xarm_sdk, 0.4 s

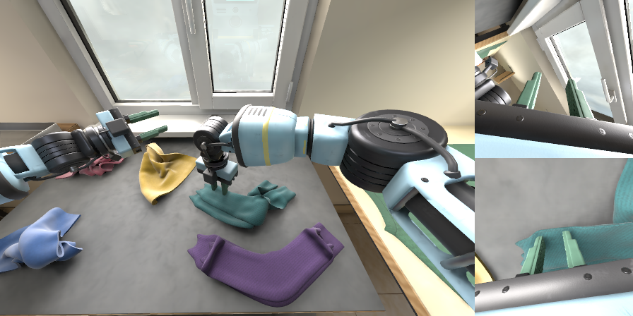R 550 57 185, 0 0 -100, -46 -89 0, 29. L 640 222 379, 67 -74 -2, 59 51 62, 40. Base. Head 0 43. Camera 242 0 608, 73 0 -68, 0 -100 0
right.set_servo_cartesian([549.8, 57.2, 185.2, 179.9, 0.0, -27.4])
right.set_gripper_position(226)
left.set_servo_cartesian([640.1, 222.4, 379.4, 91.8, 51.4, 43.4])
left.set_gripper_position(313)
base.move(0.0, 0.0, 0.0)
head.move(-0.1, 43.0)

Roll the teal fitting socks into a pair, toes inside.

right.set_servo_cartesian([552.8, 55.8, 185.7, 179.9, 0.0, -27.4])
left.set_servo_cartesian([640.3, 222.5, 379.5, 91.7, 51.4, 43.4])
base.move(-0.1, 0.0, 0.0)
